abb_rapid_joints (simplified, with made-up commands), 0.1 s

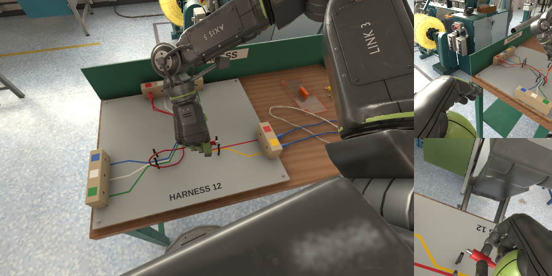R joints 113 22 -127 102 -37 81 77, 319 -126 66, -7 -26 -96, -96 28 0, 0, tips 18 36 105, 19 56 108, 7 45 63, -10 43 56, -22 42 51. L joints -33 109 30 61 160 -96 -42, 395 457 258, -34 -51 -79, -77 64 -8, 96, tips 15 12 123, 21 -106 124, 4 -106 125, -13 -107 122, -28 -104 102. Torso joints 410. Base. Head -23 57. Camera 88 -24 486, 50 -22 -84, -39 -92 0
T_ROB_R: MoveAbsJ [113.1,22.1,-127.3,102.1,-36.7,80.9,76.8], v10, fine, tool0;
T_ROB_R: g_MoveTo 0.0;
T_ROB_R: Set_thumb [18.4,35.9,105.4];
T_ROB_R: Set_index [18.7,56.4,107.7];
T_ROB_R: Set_middle [6.5,45.3,62.8];
T_ROB_R: Set_ring [-10.0,43.2,56.1];
T_ROB_R: Set_little [-21.9,41.8,50.6];
T_ROB_L: MoveAbsJ [-33.0,108.9,30.1,60.9,160.1,-96.2,-41.8], v10, fine, tool0;
T_ROB_L: g_MoveTo 96.0;
T_ROB_L: Set_thumb [15.0,12.0,123.1];
T_ROB_L: Set_index [21.1,-105.7,124.2];
T_ROB_L: Set_middle [4.0,-106.2,125.3];
T_ROB_L: Set_ring [-12.5,-106.9,121.5];
T_ROB_L: Set_little [-28.1,-104.4,102.2];
Set_torso [409.9];
Set_base [0.0,0.0,0.0];
Set_head [-22.8,56.6];

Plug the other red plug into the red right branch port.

T_ROB_R: MoveAbsJ [112.1,27.5,-126.9,101.6,-39.7,84.2,75.5], v300, fine, tool0;
T_ROB_R: Set_thumb [21.1,57.5,91.7];
T_ROB_R: Set_index [23.6,34.7,91.4];
T_ROB_R: Set_middle [6.6,44.6,62.7];
T_ROB_R: Set_ring [-10.1,43.4,56.0];
T_ROB_R: Set_little [-21.2,41.0,51.3];
T_ROB_L: MoveAbsJ [-33.0,108.8,30.0,60.8,160.1,-96.3,-41.8], v10, fine, tool0;
Set_base [0.1,0.0,0.0];
Set_head [-22.7,56.6];
